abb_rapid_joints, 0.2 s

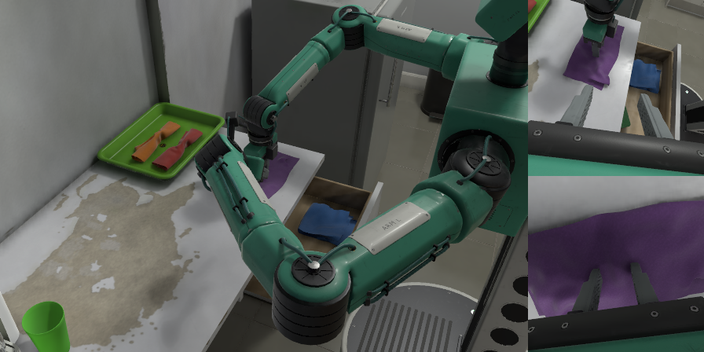R joints 92 15 -111 87 -87 70 -104, 595 -15 764, -1 -1 -100, -9 -100 1, 39. L joints 100 67 -101 114 130 -54 -52, 523 207 959, 4 -74 -67, -100 -8 3, 60. Torso joints 536. Base. Camera 124 1059 1692, 31 -72 -62, -92 -40 1
T_ROB_R: MoveAbsJ [92.0,15.3,-111.1,87.2,-86.9,69.8,-104.0], vmax, fine, tool0;
T_ROB_R: g_MoveTo 38.6;
T_ROB_L: MoveAbsJ [99.8,67.2,-100.9,113.7,129.6,-53.6,-52.4], vmax, fine, tool0;
T_ROB_L: g_MoveTo 59.5;
Set_torso [536.1];
Set_base [0.0,0.0,0.0];

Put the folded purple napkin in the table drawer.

T_ROB_R: MoveAbsJ [91.9,15.2,-111.1,87.2,-86.9,69.9,-104.0], vmax, fine, tool0;
T_ROB_R: g_MoveTo 34.5;
T_ROB_L: MoveAbsJ [95.2,66.9,-97.6,111.4,137.3,-54.4,-63.6], vmax, fine, tool0;
Set_base [0.0,-0.1,0.0];
